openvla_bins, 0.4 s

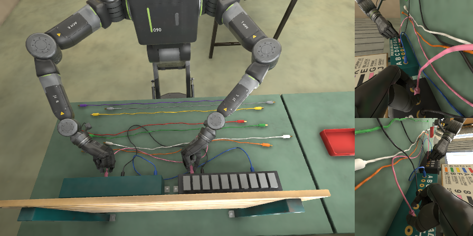R -295 215 750, 6 97 24, 100 -6 -1, 9, tips 15 30 124, 15 64 125, 6 43 74, -10 41 66, -21 39 60. L 58 209 743, 6 99 15, 100 -6 2, 1, tips 16 -35 124, 17 -57 126, 7 -45 63, -10 -43 56, -22 -41 51. Base. Camera 809, -3 -50 -87

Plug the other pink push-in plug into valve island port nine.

128 128 128 128 128 128 25 128 128 128 128 128 128 128 128 128 128 128 128 128 128 128 127 129 128 128 128 128 0 128 128 128 128 128 128 128 128 128 128 128 128 128 128 128 128 128 128
